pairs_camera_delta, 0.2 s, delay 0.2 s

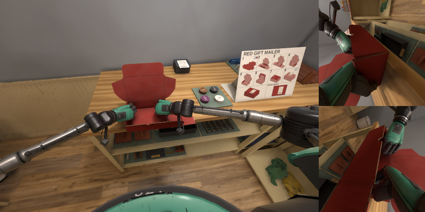R 19 31 680, 5 8 100, -100 -8 5, 0, tips 14 39 124, 21 51 124, 5 50 124, -12 49 120, -27 49 109. L -177 33 659, -15 -20 97, -99 6 -14, 8, tips 17 -36 124, 21 -58 124, 4 -61 124, -13 -63 122, -28 -59 109. Base. Head -9 47. Camera 547, 0 -67 -74

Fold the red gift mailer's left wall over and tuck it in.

R: position x=+0 y=+14 z=+9 rotation rx=-1.4 ry=+0.2 rz=-0.5 thumb thumb_x=+7 thumb_y=+39 thumb_z=-22 index index_x=-2 index_y=-18 index_z=-9 middle middle_x=+0 middle_y=-8 middle_z=-5 ring ring_x=+0 ring_y=-2 ring_z=-1 little little_x=+0 little_y=+0 little_z=+0 | L: position x=-3 y=+10 z=+18 rotation rx=+1.4 ry=+0.0 rz=+0.6 grip=-8 thumb thumb_x=-1 thumb_y=-7 thumb_z=-2 index index_x=+0 index_y=+2 index_z=+0 middle middle_x=+0 middle_y=-1 middle_z=+0 ring ring_x=+0 ring_y=+1 ring_z=+0 little little_x=+0 little_y=+0 little_z=+0 | base forward=+0 left=+0 turn_left=+0.0
